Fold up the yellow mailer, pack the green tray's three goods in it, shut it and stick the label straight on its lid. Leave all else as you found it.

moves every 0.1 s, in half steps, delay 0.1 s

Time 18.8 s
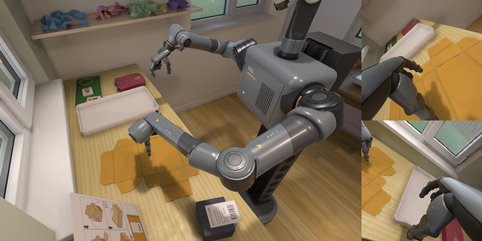C543 R465631478499600499405499467047t517502624i527586621m506544575r487540567e565614523 L453672389502600501538500407071t517513622i529395624m506456575r487460567e531607316

R477582419498492507500t500512485i499491493 L479566512499508503500
R495578421498492505500t500510488i500497498 L493528505
R514576421498492505500t500502499i500499500
R531574419496492508500t500503502i499494499m500500498r500500499 L501498497500500500500
R548572421496492506500t500504499i500498500m500500499r500501500
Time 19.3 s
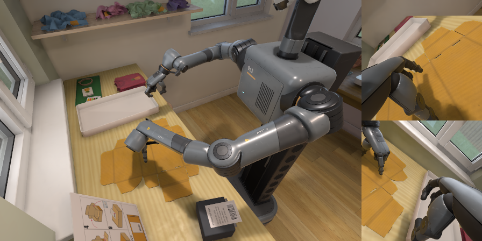C543 R461653457496600498408495461026t517517609i526574609m506544575r487540567e558617521 L448686392501600500532500405071t517513622i529395624m506456575r487460567e529614328

R560570425498492505500t501505497i500498499r500500499
R573570430498492505500t501511495i500494497m500500497r500500497
R585568427497492503500t500500499i500501501m500500501r500500501
R591566427497492503500
R592566429498492505500r500500502
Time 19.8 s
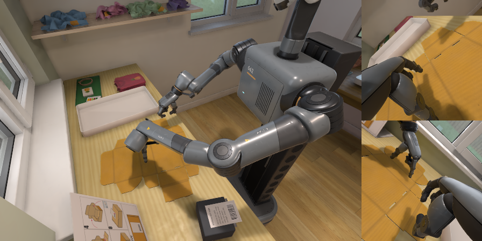C543 R478672437492600495411490455015t518525607i526568607m506544573r487540565e566629516 L448686392501600500532500405071t517513622i529395624m506456575r487460567e528614329

R590566430498492505500
R588564431499492503500i500501500
R563546450499494503500
R528520477
R505504496500498500500
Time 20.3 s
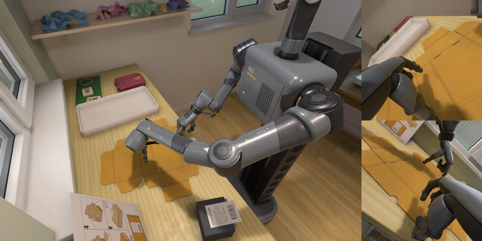C543 R501688420488599493415486449021t517520607i526572609m506544575r487540567e583640505 L448686392501600500532500405071t517513622i529395624m506456575r487460567e528614329

hold
R497500503 L498502501
R492512503 L500516500
R486528503 L500534500
R487532500499500498500 L500544500
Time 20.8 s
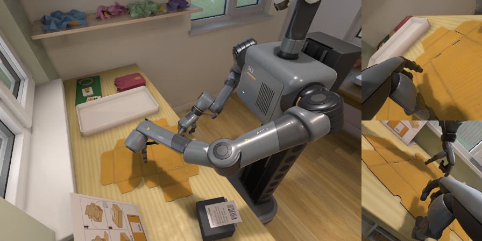C543 R501689419488599493415486448022t517520607i526572609m506544575r487540567e583641505 L448687392501600500532500405071t517513622i529395624m506456575r487460567e528614329

R492524501 L498540501
R498518501 L500524500
R500518500 L501518497
R498514501
hold
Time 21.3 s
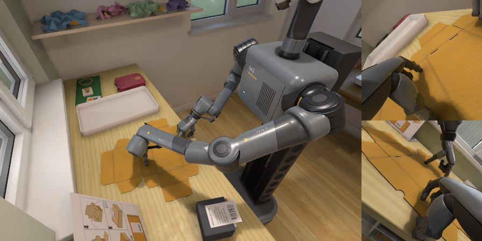C543 R500695419489599493415487448022t517520607i526572609m506544575r487540567e582642504 L448693392500600501532501405072t517514621i529395623m506456575r487460567e529617334

Lt500498501
Rt500500501
hold
R493506498t500500502 L499520498
R489504498t500499502e492502501 L499526498t501497501i500501500
R484504497e487504500 L499528498i500502500
R482506498e489504500 Li500504501
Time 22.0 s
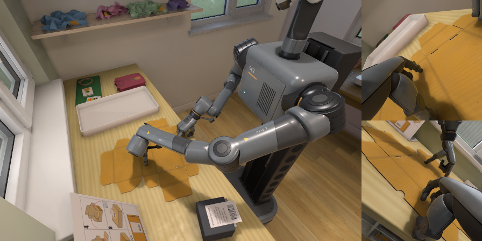C543 R499696419489599493415487448022t517520608i526572609m506544575r487540567e581642504 L448693392500600501532501405072t517514621i529395623m506456575r487460567e529617334

R482506498e490506497 Li500506502
R484506497e492506496 Lt501495502i499507503
R485504499t499501500e495504498 L501528497497500499500i499509503
R485504499t499502500e496502499 Li499510502
R487500498t499503499e498500501 L501528496t501494502
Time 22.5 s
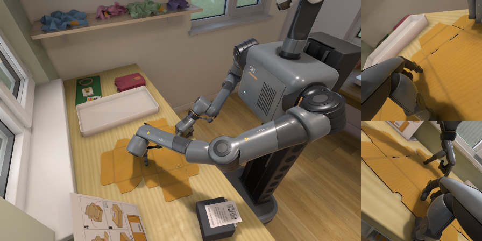C543 R497695418489599493415487449024t518518609i526572609m506544575r487540567e578643503 L448693392500600502532502405072t517515621i529396624m506456575r487460567e529617334

R487496500t498504499e498500501 L501528496t501493502i499510502
R487490500499500503500t498505499e497498503 Li499511503
R489482500t498506498 Lt501492503i499512503
R489472498 Li499514503
R485464499499500503500t499507497 Lt501491503
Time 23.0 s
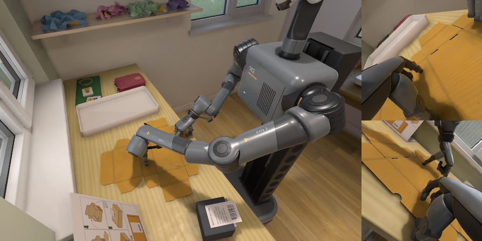C543 R497694418489599492415486449025t518517609i526572609m506544575r487540567e578643504 L447693393500600502532502405072t517515621i529397624m506456575r487460567e529618334

R480452497t499508497 Lt501490503
R475440494497498503500
R467430491498498505500t499509497
R460426489498500505500 Lt502489504
R453426487498500505500t499510497
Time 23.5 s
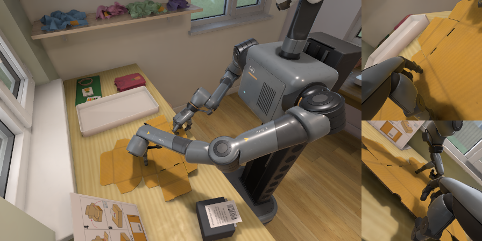C543 R494680418486599491416484449024t517517608i526572609m506544575r487540567e574641506 L447693393500600502533502406072t516515621i529397624m506456575r487460567e529618334

R446428485498500505500 Lt502488504
R438432482498498505500t499509498
R432438482498498505500t500508498
R429448481 Lt503488504
R431458480497500503500t501506500e428498483
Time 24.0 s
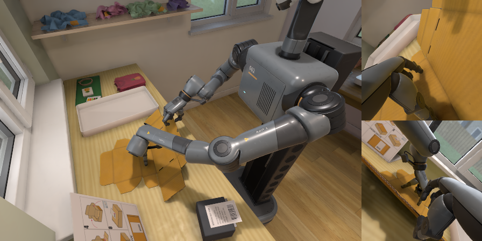C543 R484661414482598489416479449020t516522605i526572609m506544575r487540567e558643504 L447693392500600502533502406071t516514621i529397624m506456575r487460567e529617334

R455480486t501504502e458496489
R489502498500500500500t501498503 Lt503487504
R524524508t501494503
R546540516501500497500t500493502
R554556519502500495500 Lt502487504
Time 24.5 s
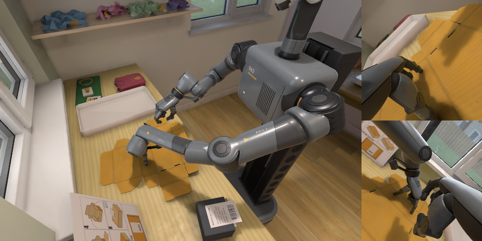C543 R476656412481597488417477449017t517525607i526572609m506544575r487540567e552643502 L447693392500600502532502405071t517514621i529397624m506456575r487460567e529617334

R553566517502500495500
R554572515500490500500
R556572514496476506500 Lt502486504
R546572516493468509500
R532572518491466510500
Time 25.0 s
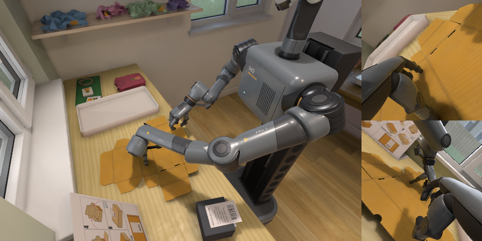C543 R492672416482597486421477443021t517520608i526572609m506544575r487540567e572638509 L447693392500600502532502405071t517514622i529397624m506456575r487460567e529617334

R521574518489466510500
R516572520489466510500 L503528497
R492554518491470505500 L503506497e499494490
R465532515496476501500 L505478496e498480471
R458512508500486500500 L523462498498498501500i499510502
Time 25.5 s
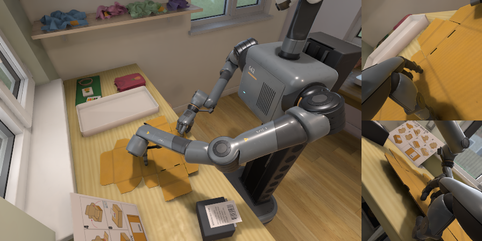C543 R498690421480594472444465425022t517520608i526572609m506544575r487540567e574626518 L448692392501600501532501405065t517510623i528400625m506456575r487460567e528617333

L553460500498496501500t499503499i500495499
L587472501500492500500t498510497i501487497
R506498498500500500500 L603486504500490500500t498511497i501487497
L586514508502494499500i501492498e532500442
L552540509i500496499e518512479
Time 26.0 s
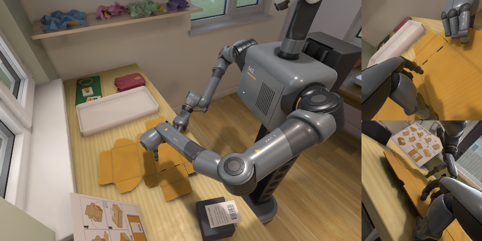C543 R493691422481594471449465422022t517520608i526572609m506544575r487540567e565623520 L464685392500600500538500407065t517509623i529398624m506456575r487460567e535612313

L524550506
L508542504t500501500
L503530501
hold
hold
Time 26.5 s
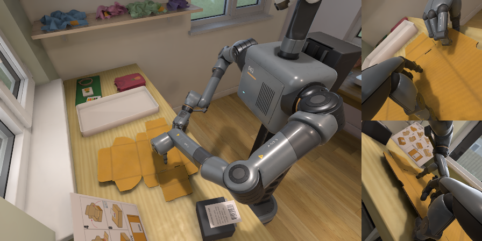C543 R493692422482594471448465422022t517519609i526572609m506544575r487540567e565623519 L471692394500600501538501408072t517514621i529395624m506456575r487460567e537615311

Rt501502498 L501520497t500498501
hold
hold
Rt501502498 L501524497t501497501
R499498498 L502528495
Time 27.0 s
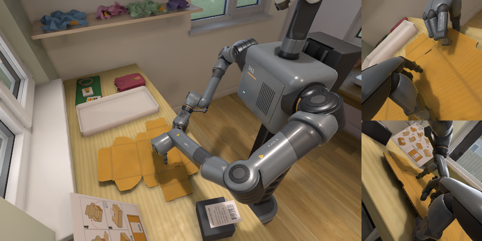C543 R493692422481594470449465422023t517519608i526572609m506544575r487540567e565623519 L471693394500600501538501408072t516514621i529395624m506456575r487460567e537616311

R502498493t501503498 L507528489t501496501i500499499
R506496487 L510524480
R507496483t501503498 L511524473i500501500
R506498481 L513524470i499504501
Lt503497501i499507502
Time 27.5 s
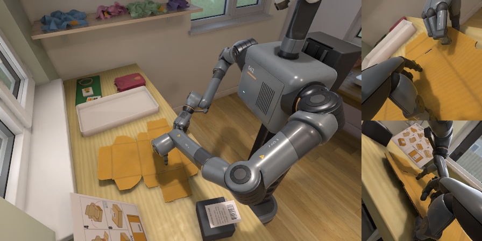C543 R494692420481594470449465422022t518520608i526572609m506544575r487540567e566625518 L472693392500600500538500407072t515513621i529393622m506456575r487460567e538615309

R500498494 L507524485502498499500i499509503
Lt504498501i499512504
Rt499502498 Li498514504
Lt505498501i499515504
L504526488499498498500i498515504
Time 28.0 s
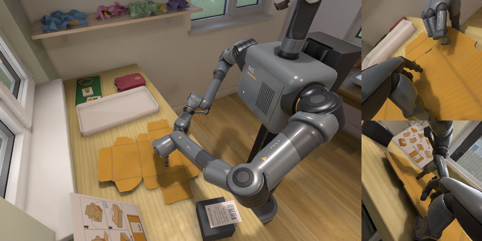C543 R495692419481594470449465422021t518520607i526572609m506544575r487540567e566626518 L473693390500600500538500407071t515513621i529395623m506456575r487460567e539615307

Rt499502499 Lt505497501
R498498501
L505526490t506496501
hold
Rt499501499 Lt506495501
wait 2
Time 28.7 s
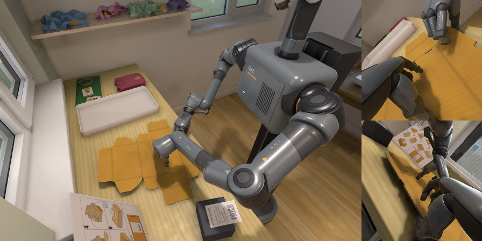C543 R495692419481594470449465422021t517521607i526572609m506544575r487540567e566626518 L473693390500600500538500407070t516513621i529395624m506456575r487460567e539615307

Lt506495501
Rt499501500
hold
hold
Lt507495501
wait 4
Rt500501499
hold
hold
Lt505495502
hold
Rt500501498
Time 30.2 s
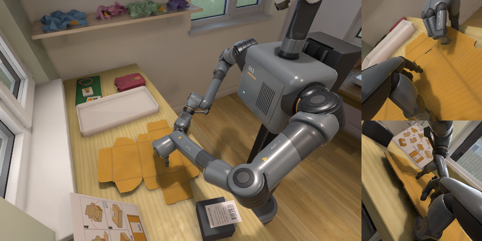C543 R495692419481594470449465422022t517520608i526572609m506544575r487540567e566626518 L473693390500600500537500407071t517513621i529396624m506456575r487460567e539615307

hold
hold
R488490502501508497500t499501499 L505530490
R478480504501518497500 L505534490t505495501
R472474504503526497500 L505536490
R468474501507534495500
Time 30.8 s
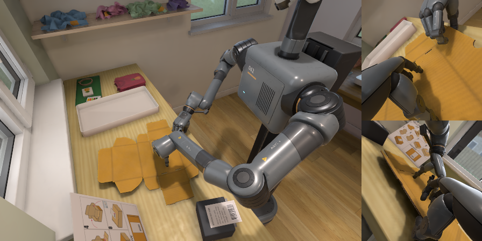C543 R493691419481594471445465424022t518520607i526572609m506544575r487540567e569628517 L472693390500600501538501407070t518513621i529397624m506456575r487460567e539615308

R461474499508542493500 Lt504495501
R457476498507546491500t498502499e518566443
R452480496507546489500
R445486494509546488500 Lt504494502
R440496494508540487500
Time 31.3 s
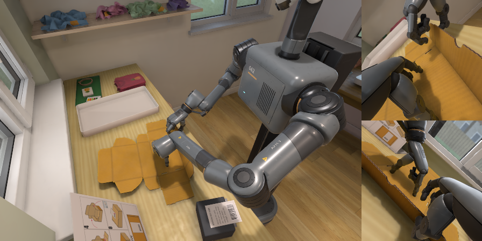C543 R485684419478596483420472447022t518520607i526572609m506544575r487540567e575644503 L472693390500600501538501408070t518513621i529396624m506456575r487460567e539615308

R439506490507532485500t497502499 Lt503494502
R441518485508520487500
R447530483505506490500
R454538484 Lt503494501
R462540490t500502500 Lt503495501
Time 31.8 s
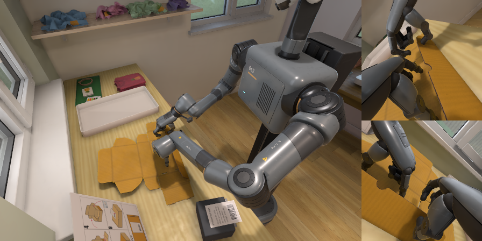C543 R471685417486599495405485471022t516520607i526572609m506544575r487540567e563654489 L472693390500600501538501408071t518514621i529397624m506456575r487460567e539616308

R476532494 L508536493i499514503
Rt501502502 Lt503495502
R489522498502500499500 Lt503494502
Rt502501503
Lt503494501
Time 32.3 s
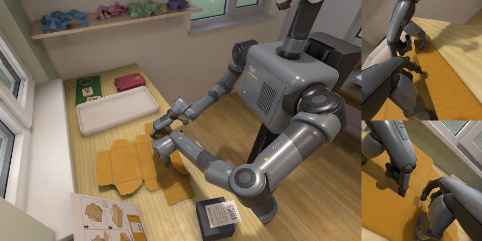C543 R467688416487599495405486471021t516521605i526572609m506544575r487540567e560655487 L472693390499600501539502408070t517514621i529398625m506456575r487460567e539616308

hold
Rt502502503
Rt502502504
hold
Rt502502504
R490526497t503502503
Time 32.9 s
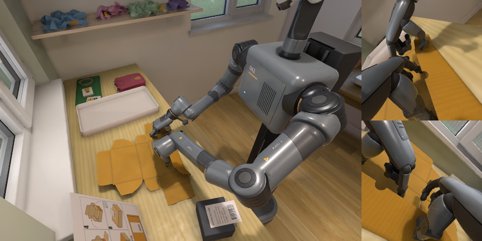C543 R466688416487599495405486471022t516520606i526572609m506544575r487540567e559655487 L472693390499600501539501408070t517513621i529397625m506456575r487460567e539616307

hold
Rt503503504
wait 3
Rt503504504
Rt503505503
hold
Lt504494502
Rt503506503
hold
Rt503506502
Rt503507502
hold
Rt503507502
hold
Lt504495501
Rt503507501
hold
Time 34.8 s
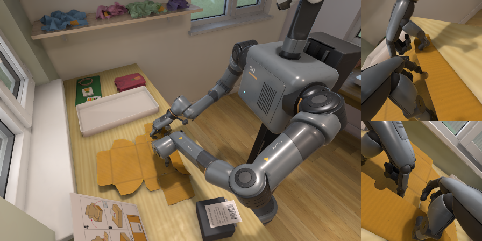C543 R466688416487599495405486470022t517520607i526572609m506544575r487540567e559655487 L472693390499600501539501408070t517513621i529398625m506456575r487460567e539616307

Lt504494501
Rt503507501
hold
Rt503507501 Lt504494502
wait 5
Lt504494501
Lt504495501
hold
hold
hold
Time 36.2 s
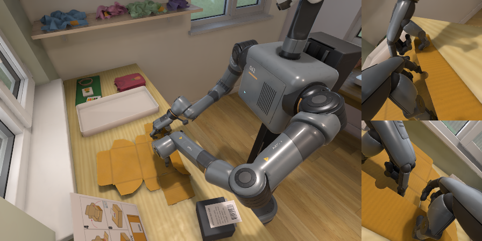C543 R467688416487599495405486470021t518521606i526572609m506544575r487540567e559655487 L472693390499600501539501408070t517513621i529398625m506456575r487460567e539616307

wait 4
R492520494
R503504497
R518488502t503506502
R532478508499500504500t502504502
R543478512497500510500
R548486515495496517500t500499501 Lt503495501
